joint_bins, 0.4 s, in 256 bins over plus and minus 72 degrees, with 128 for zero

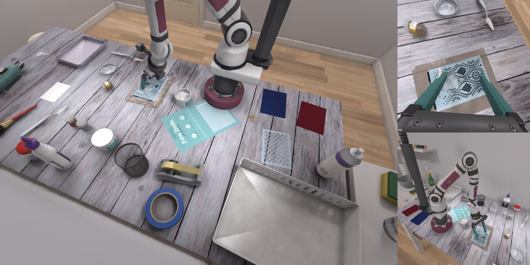R joints 63 36 143 -140 34 -10, 65 -323 24, -18 -47 -87, -93 36 0, 80. Camera 565 84 584, -50 -17 -85, -35 94 2

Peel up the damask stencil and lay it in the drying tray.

128 134 127 121 132 134 255
